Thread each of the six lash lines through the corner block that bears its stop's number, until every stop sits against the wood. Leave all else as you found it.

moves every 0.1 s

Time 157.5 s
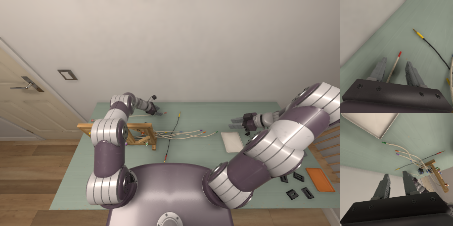C553 R590657344443575533442493418036e591557298 L480698397559577526541500409052e448603335 E500554

L499500500500500500472
L499502501
L499503501
L498504500
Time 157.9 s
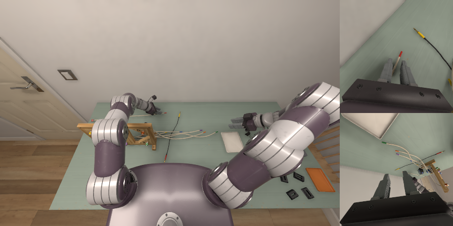C553 R590657344443575533442493419036e591557298 L480699398559577526541500409024e448604336 E500554

L498504501
L498504501
L499504500
L499505499
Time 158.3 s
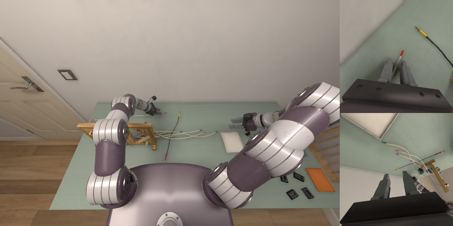C553 R590657344443575534442493419036e591557298 L479701398559577526541500409024e448606336 E500554

L499504499
L499502499
L499501499
L499501499
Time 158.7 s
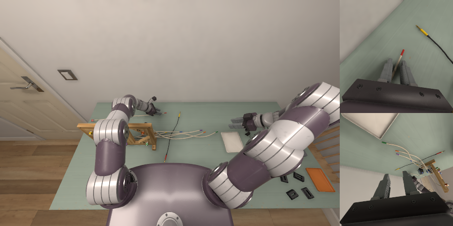C553 R590657344443575534442493419036e591557298 L479703398559577526541500409024e448608336 E500554

L499502499
hold
L500501500
L500501499
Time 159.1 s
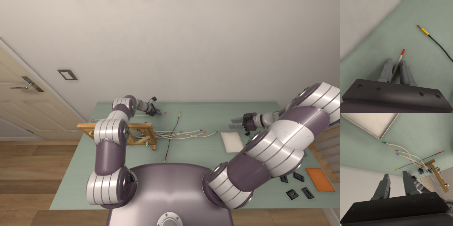C553 R590657344443575534442493418036e591557298 L479704399559577526541500409024e448609336 E500554

L499502499
L499499499
hold
hold
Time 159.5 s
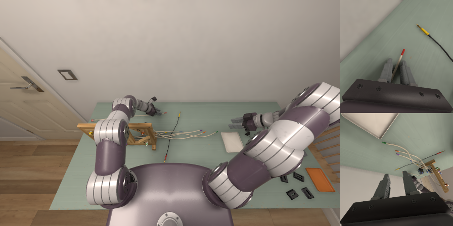C553 R590657344443575533442493419036e591557298 L479704399559577526541500409024e448609336 E500554

hold
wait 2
L500499499501501500476
hold
L500499499500500500500
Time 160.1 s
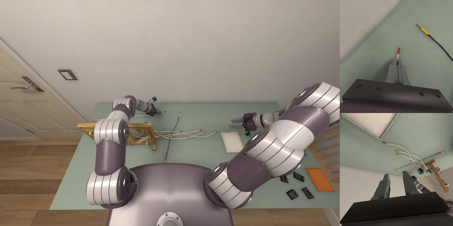C553 R590657344443575534442493418036e591557298 L479704399559577526540500408005e448609336 E500554

L499499499
L499499499
hold
hold
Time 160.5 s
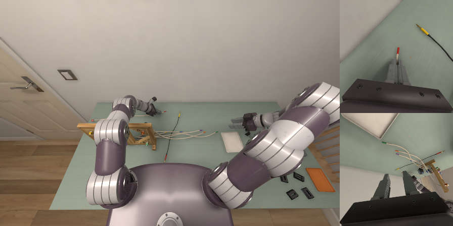C553 R590657344443575533442493418036e591557298 L479704398559577526540500408005e448609336 E500554

hold
hold
L499491501
L498481503
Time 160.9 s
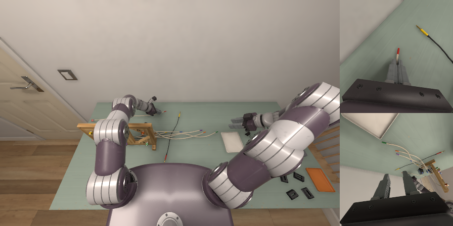C553 R590657344443575533442493418036e591557298 L479702399559577526540500409005e448608336 E500554

L495467504501500499500
L492454502
L486439501501499498500
L481430498502499496500
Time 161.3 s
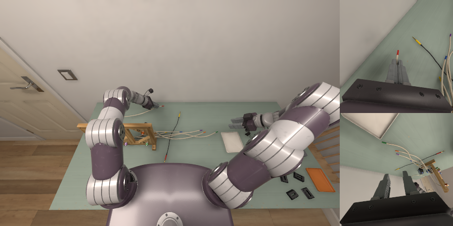C553 R590657343443575533443493418036e591557298 L475681400560575529542501409005e446593334 E500554

L476426496503498495500
L473427494503498495500
L471428493503498495500
L470428491503497495500
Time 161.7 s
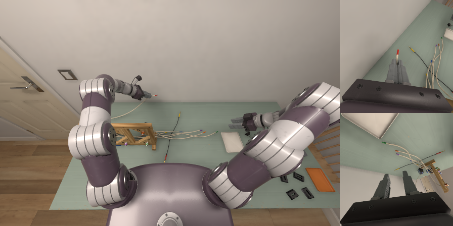C553 R590657344443575533443493418036e592557298 L464651398563569535546503411004e439572324 E500554

L469429490504496496500
L468429489505496496500
L469429488505496496500
L470429487505495496500
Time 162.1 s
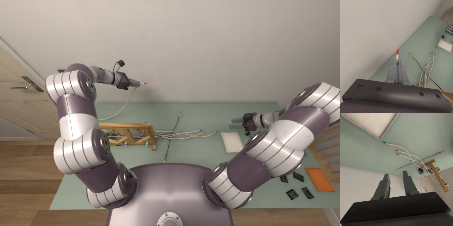C553 R590657344443575533443493418036e592557298 L451621394564563545553507415004e435556311 E500554

L470429486506495496500
L471428485506494497500
L472428484507494497500
L473428483508493498500
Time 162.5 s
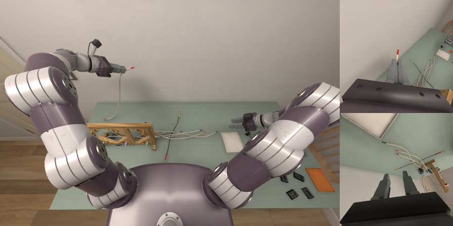C553 R590657344443575533443493418036e592557298 L439592388561555556561513422004e434545297 E500554

L474428482508492499500
L475427482509491500500
L476426481510491500500
L477426481510490501500
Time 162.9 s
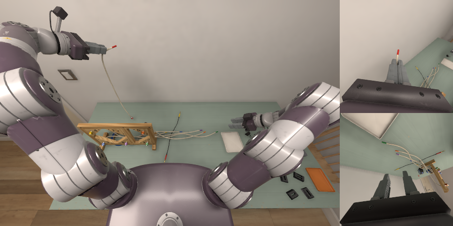C553 R590657344443575533443493418036e592557298 L429562381553547571570522432004e436538285 E500554

L477426479511489501500
R498499499500499500500 L477426477512488501500
R489498501501496501500 L476429473512488500500
R477498503503491502500 L475431469512487500500
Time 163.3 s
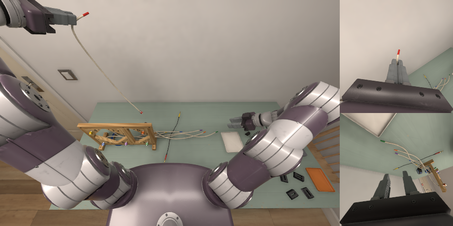C553 R587656345441574532446493416036e591557299 L419532371539535585580532450004e440534275 E500554

R465497505505486503500 L473434465512487499500
R457496506506483504500 L471437460511487498500
R453496506506482505500 L469443454510487498500
R452496506506482505500 L469449449510487498500
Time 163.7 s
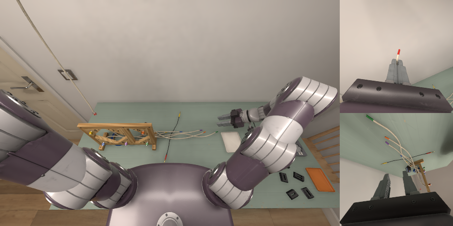C553 R569655347430568522468498405036e586558305 L407507354523521595588537471004e443531268 E500554

R452496505507482505500 L469457444509487498500
R452496505507482505500 L470464440507487497500
R452495505507482505500 L473472437505488497500
R453495505507482505500 L476480437503488498500
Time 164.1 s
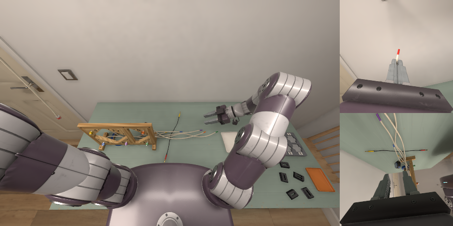C553 R549654350422562508494506400036e578559312 L395493328506511599593535491004e444531264 E500554

R453495504508482505500 L478490437501487498500
R454496504509482505500 L479500437500487496500
R454495504509482505500 L478515437497487493500
R454495504509483505500 L477529439495487490500
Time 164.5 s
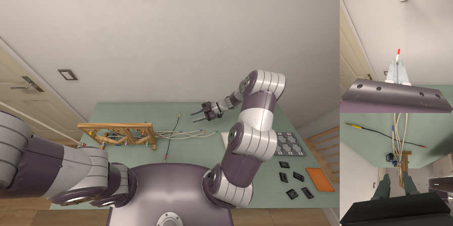C553 R530652352418557494520518404036e567561319 L386496302487513598596528509004e445531260 E500554

R453495503509483505500 L477547448494489485500
R454496502509484505500 L479561460493492481500
R454495502509485505500 L484571474491496479500
R454495501509485505500 L491576485491500479500
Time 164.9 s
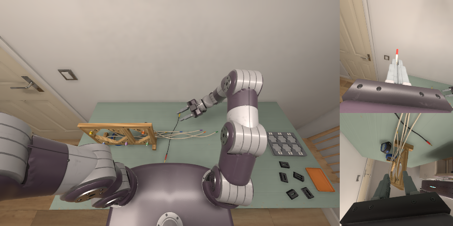C553 R511651353417553481540531414036e556564324 L379522287483526595599503517004e446531259 E500554

R454495500509485505500 L500578494492504479500e499501500
R454496499509486505500 L507577500493507479500
R455496499509487505500 L514576504494510479500
R455496498509487505500 L518575506496512479500
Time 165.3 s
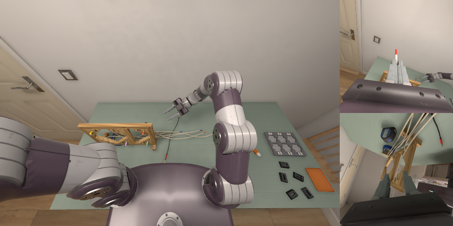C553 R491650353419551470554544429036e544567327 L383555288503535594596474507004e445533259 E500554

R455496498509487505500 L520573509498512479500
R454495498510487505500 L520572510499512480500
R454495499511487505500 L520570511499512480500
R455495499511487505500 L521570511499511481500
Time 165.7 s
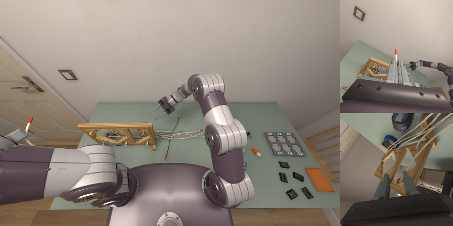C553 R472649352423551461564557448036e531570328 L391586293529530591584447491004e435538257 E500554

R455495500512487505500 L524570511498510482500
R456494500513487505500 L527568510497509483500
R456494500514486506500 L532566510496510483500
R456494499515487506500 L537564510496510484500
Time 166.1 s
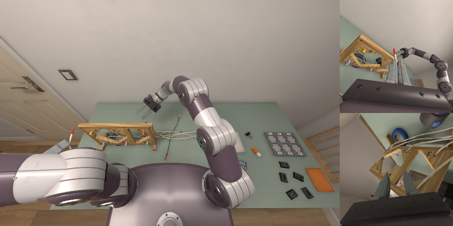C553 R453647352428553456568569473036e520575327 L404615298549522584566427481004e420547256 E500554

R456495496515488505500 L542562511496510486500
R457497492514489505500 L545559512496510487500
R460501487511491505500 L545554514495510489500
R465504484509494504500 L541547515496509491500
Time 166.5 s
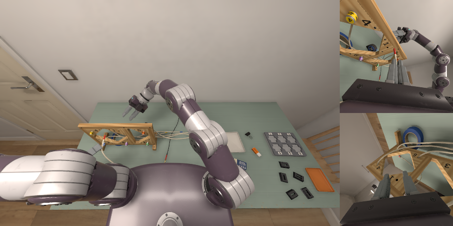C553 R436647348432557455565576497036e509580325 L422639304565515575547415477004e406562259 E500554

R476506485506496503500 L529536516497506495500
R486506487 L516525514497503498500
R494503492 L507512508
L502503503
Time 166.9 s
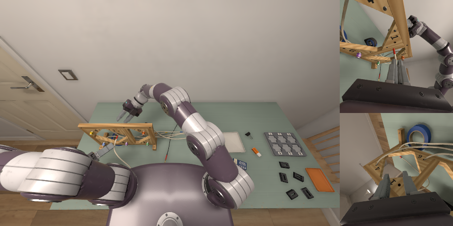C553 R430650344432557455564577501036e505581322 L429649309569515571543412477004e400572266 E500554

Le483498500
Le482499500
Le484500500
hold
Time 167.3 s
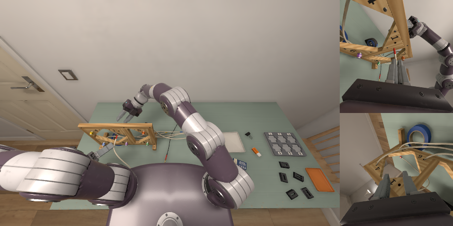C553 R430650344432557455564577501036e505581322 L428649309568515571543413477004e399572266 E500554

Le486500500
R503499499 L502499499
R503499499 L502499498
hold
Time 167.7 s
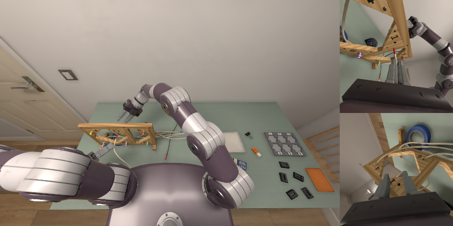C553 R430650344432557455564577501036e505581322 L428648309568515571543413477004e399572266 E500554

hold
hold
hold
R501499498500500500490 L504498503502499500500
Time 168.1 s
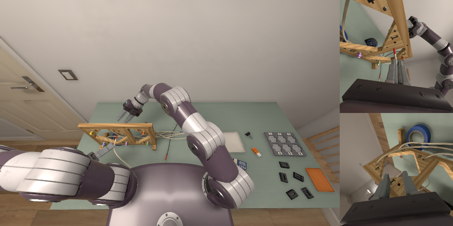C553 R430650344432557455564577501036e505581322 L428648309568515571543413477004e399572266 E500554

R501500496 L506498507503499500500
R500500495 L505498510502499500500
R500500495 L503498509501499500500
R500500495 L501498507501499500500
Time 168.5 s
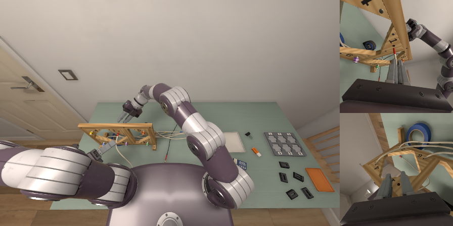C553 R430650342432558455564577501026e505580321 L430648313567513573543413475004e400572269 E500554

R500500495 L501499506
R499500495 L501499505
R499501495 L501499505
R500501495 L501499506
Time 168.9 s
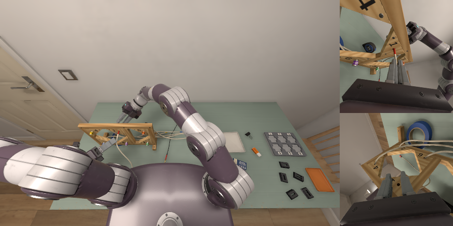C553 R429651341432557455564577501026e504580321 L430648316567513573543413475004e400572271 E500554

R500500496 L501499508
R500500496 L501499511
R500500495 L501499513
R500500495 L500499513
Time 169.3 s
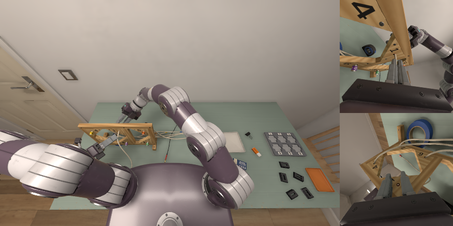C553 R429651339432557455564577501026e504579320 L430648321567513573543413475004e400573275 E500554

R500500495 L500499511
R500500495 L501499507
R500500496 L501499504
L501499502
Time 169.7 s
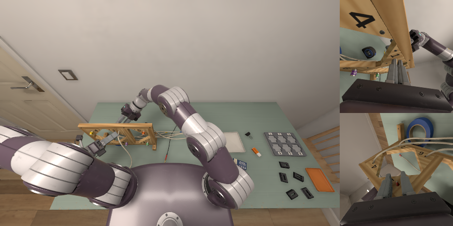C553 R428652338432558455564577501026e503579319 L430648324567513573543413475004e401573278 E500554

hold
hold
hold
hold
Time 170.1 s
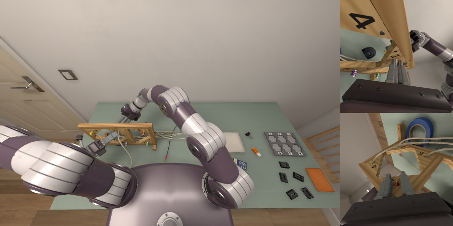C553 R428652338432557455564577501026e503579319 L430648324567513573543413475004e401573278 E500554

R501499499501501499474
hold
R501499499500500500500
hold
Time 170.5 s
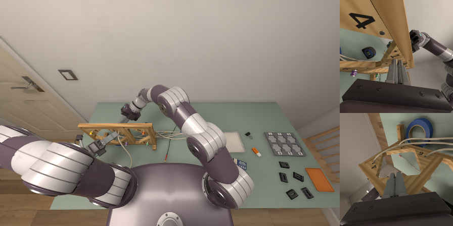C553 R428652338432558455565576501005e503578319 L430648324567513573543413475004e401573278 E500554

R502499499
hold
hold
hold
L501499499500500500532
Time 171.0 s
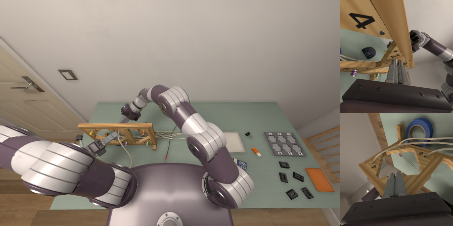C553 R429652338432558455565576501005e503578319 L430648324567513573543413475004e401573278 E500554

hold
hold
hold
R501499502 L500499499
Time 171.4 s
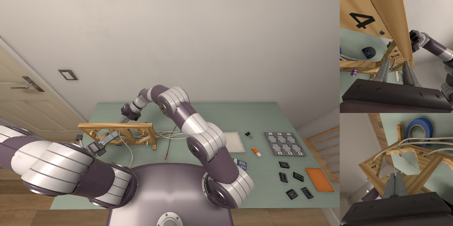C553 R429652338432558455565576501005e503578319 L430648324567513573543413475036e401573278 E500554

R501499508 L497498496
R505501517499502499500 L494496493
R515506525496507495500 L490495489
R527511529493513492500 L486489484
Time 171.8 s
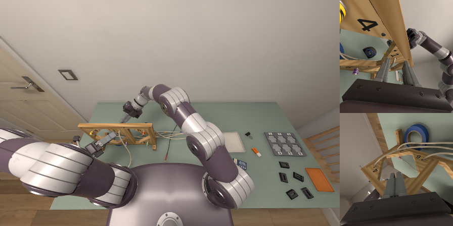C553 R431653345432559457567574496005e505582322 L427647322567513573543413475036e400572276 E500554

R542517526490519488500 L478478473501500500500
R555521521487524485500 L475465464
R565523519487527483500 L478452459
R571523518487528483500 L486447462
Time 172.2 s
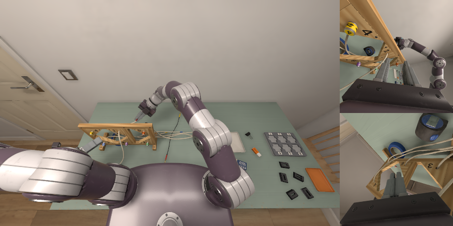C553 R452661355432566469572557461005e516578326 L417634309566512574544413475036e403562264 E500554

R574523516487528485500 L495455472
R574523513487528486500 L500469483500502499500
R574522510487527487500 L501485492
R575520506488527488500 L501495497
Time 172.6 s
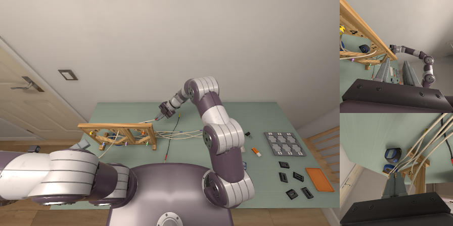C553 R482671361435574482557533425005e531574329 L415621301567513573543413475036e410554260 E500554

R577517502489528488500
R578515498490530488500
R579511492490531488500
R578509487491531487500
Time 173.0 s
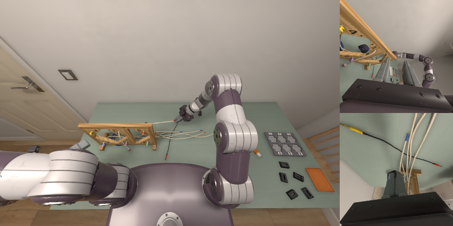C553 R514677360442582497523513403005e548569327 L415621300568512573543413475036e410554260 E500554

R578507484491530487500
R577508485492526489500
R575510491494518492500 L501499500
R567512497496511494500
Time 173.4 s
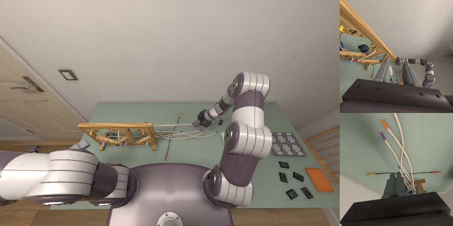C553 R546680355455589507487502401005e564566323 L415621301568512573543413475036e410554260 E500554

R553511500
R536508501499502498500
R518504500 L501499499
hold
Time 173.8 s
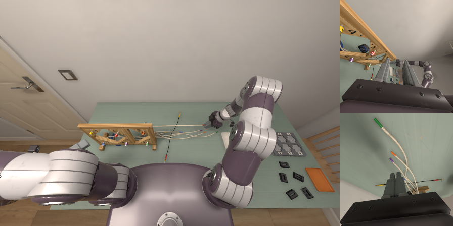C553 R561684355458590507483499402005e573570322 L415620301568512573543413475036e409554260 E500554

hold
hold
R500499499
hold
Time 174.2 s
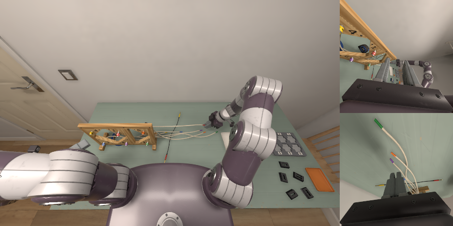C553 R561684355458591507483500402005e573569322 L415620301568512573543413475036e409554260 E500554

hold
R499500500
hold
R500499499
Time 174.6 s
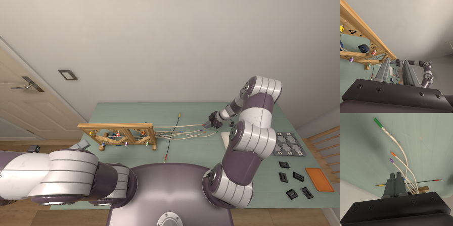C553 R561684355458591507483500402005e573570323 L415620301568512573543413475036e409554260 E500554

hold
hold
R501500500
R503500500
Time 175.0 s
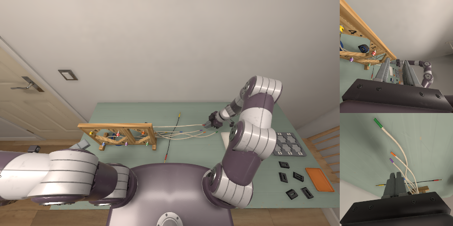C553 R561684355458591507483500402005e573569323 L415620301568512573543413475036e409554260 E500554

R505501500
R506501500
R507501501
R507501501
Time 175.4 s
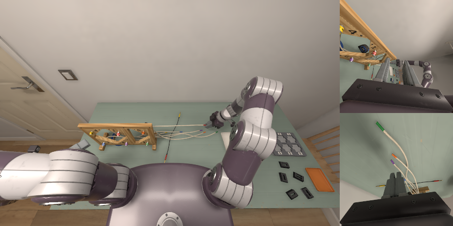C553 R563685355458590507483500401005e575570323 L415620301568512573543413475036e409554260 E500554

R507501501
R506501500
R506500500
R507501501
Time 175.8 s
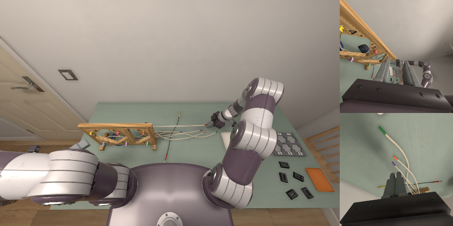C553 R565685356458590507483500401005e576571323 L415620301568512573543413475036e410554260 E500554

R500499499
R498499499
hold
hold
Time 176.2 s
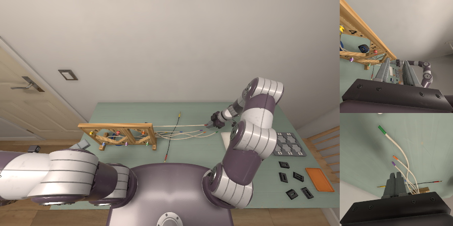C553 R565685356458590507483500402005e576571323 L415620301568512573543413475036e409554260 E500554

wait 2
R500499499
R497500499
R489507497501500501500
R480515495501501503500
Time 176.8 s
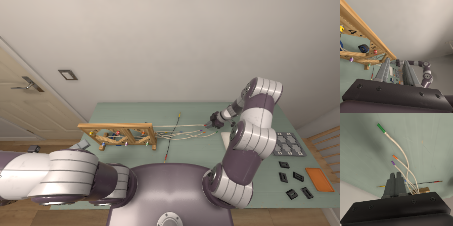C553 R562686355458590507483500401005e575572323 L415620301568512573543413475036e409554260 E500554

R473522493501501504500
R471524493501500504500
R475521493501500504500
R481515495502501503531
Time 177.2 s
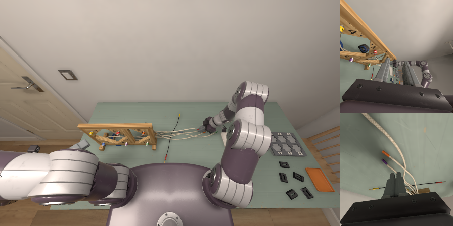C553 R551696353453588508482500402005e571579327 L415620301568512573543413475036e409554260 E500554

R490507497
R497502498
hold
R501497500
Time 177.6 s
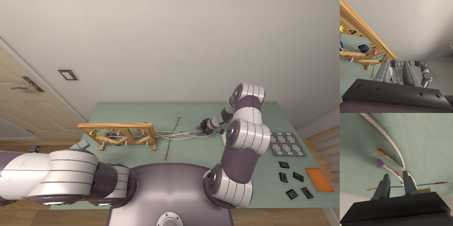C553 R548698352452587510482501402036e570581328 L415620301568512573543413475036e409554260 E500554

R501486501500500501500
R501472501
R501456502
R500446501500499501500
